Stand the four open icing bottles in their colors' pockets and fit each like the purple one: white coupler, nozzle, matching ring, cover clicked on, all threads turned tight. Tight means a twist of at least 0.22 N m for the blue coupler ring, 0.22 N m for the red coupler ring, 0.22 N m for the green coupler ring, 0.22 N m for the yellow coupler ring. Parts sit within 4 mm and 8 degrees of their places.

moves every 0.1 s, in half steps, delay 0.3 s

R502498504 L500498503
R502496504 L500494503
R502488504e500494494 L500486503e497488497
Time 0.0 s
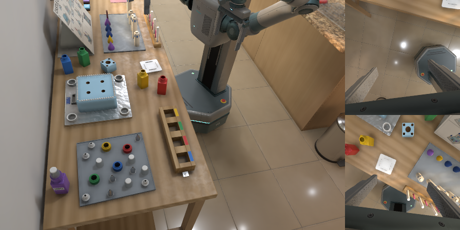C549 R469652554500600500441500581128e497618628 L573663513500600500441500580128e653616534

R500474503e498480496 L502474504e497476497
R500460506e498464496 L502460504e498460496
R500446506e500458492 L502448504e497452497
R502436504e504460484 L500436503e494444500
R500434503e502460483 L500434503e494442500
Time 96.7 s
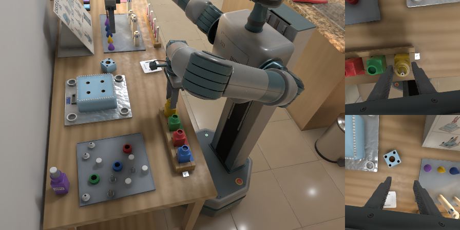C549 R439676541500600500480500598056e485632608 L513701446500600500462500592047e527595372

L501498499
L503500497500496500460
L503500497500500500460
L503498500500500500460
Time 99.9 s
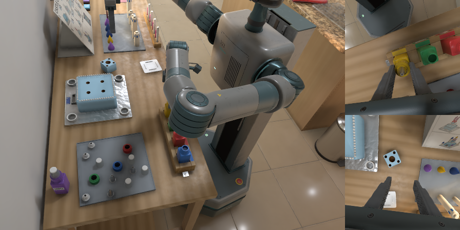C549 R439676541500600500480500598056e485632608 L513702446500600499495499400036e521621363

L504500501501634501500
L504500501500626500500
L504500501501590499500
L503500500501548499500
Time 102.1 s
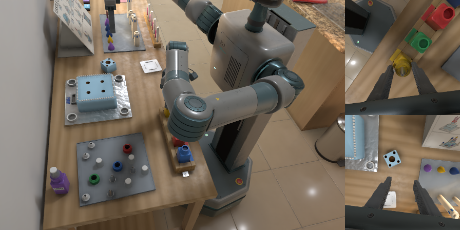C549 R439676541500600500480500598056e485632608 L513702446500600500459500409047e521624362

L501498499500360500500
L503498500500358500500
L501498499500358500500e505470510
L503498500500360500500
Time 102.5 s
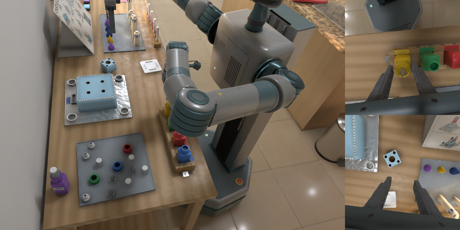C549 R439676541500600500480500598056e485632608 L513702446500600500539500408047e522619363

L501498499500360500500
L504498498500360500500e506468511
L504498498500360500500
L504498498500360500500
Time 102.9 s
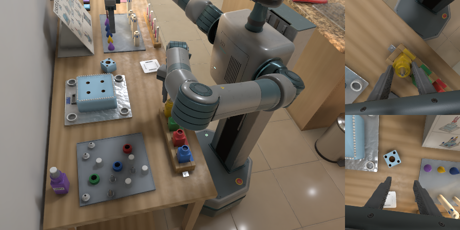C549 R439676541500600500480500598056e485632608 L513702446500600500594500466047e522614364

L503498500500360500500e506466514
L501498499500360500500
L501498499500360500500
L503500500500358500500e508464518
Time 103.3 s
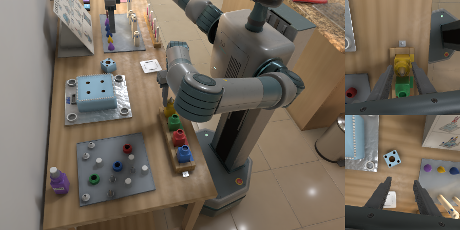C549 R439676541500600500480500598056e485632608 L513702446500600500589500546047e524609366

L503500500500358500500
L503498500500360500500
L503498500500360500500e511460521
L504498498500360500500
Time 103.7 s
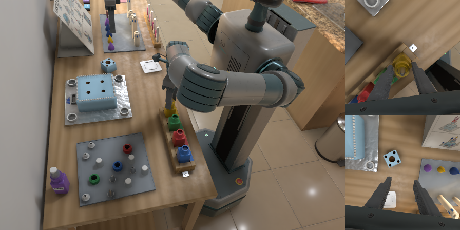C549 R439676541500600500480500598056e485632608 L513702446500600500527500596047e525603369

L503498500501360501500
L501498499501360501500
L501498499500384500500e511464524
L503498497500428500500
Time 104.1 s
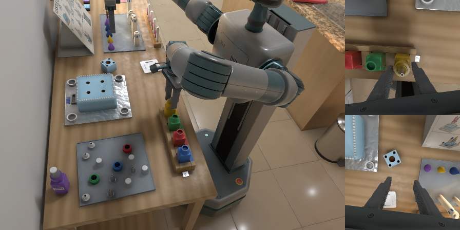C549 R439676541500600500480500598056e485632608 L513702446500600499447501585047e527595373

L503498500500468500500
hold
L503498500500498500460
L503500500500500500460
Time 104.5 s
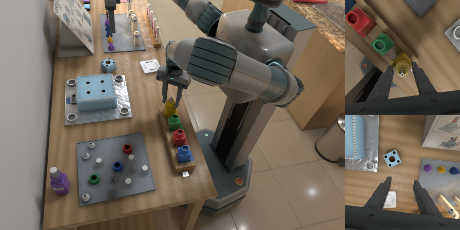C549 R439676541500600500480500598056e485632608 L513702446500600500405500532047e529589376

L503500500500500500460
hold
L503500500500526500500
L503500500500570500500
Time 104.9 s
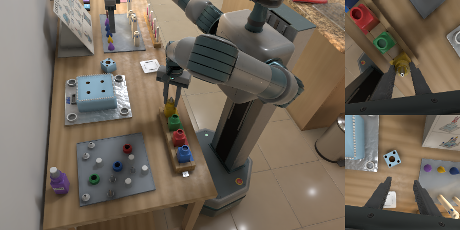C549 R439676541500600500480500598056e485632608 L513702446500600500404500528036e529589377

L503500500501610501500
L503500500501632501500e486546471
L501500499501638501500
L503500500500640500500
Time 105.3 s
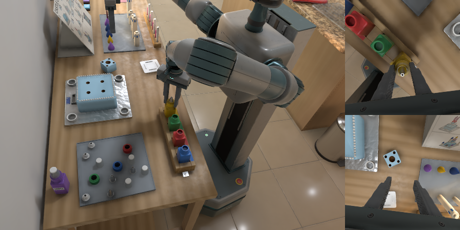C549 R439676541500600500480500598056e485632608 L513702446500600499412501548036e528590376

L503500500500642500500
L501500501500642500500e488544478
L501500501501642499500
L501500501501640499500
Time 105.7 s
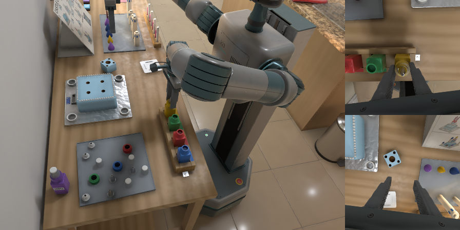C549 R439676541500600500480500598056e485632608 L513702446500600499474501596036e526597371

L501500501503640500500e492540479
L503500500503640500500
L503500500503642500500
L503500500500642500500
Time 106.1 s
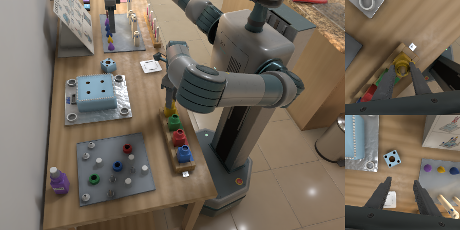C549 R439676541500600500480500598056e485632608 L513702446500600499553501585036e524604368

L503500500500640500500e491536492
L503500500500640500500
L503500500501640501500
L503500500501642501500e495534487
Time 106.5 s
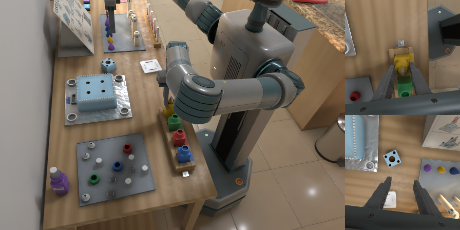C549 R439676541500600500480500598056e485632608 L513702446500600500600500508036e523612365

L503500500503640500500
L503500500500640500500
L503500500500640500500e494530495
L503500500500642500500
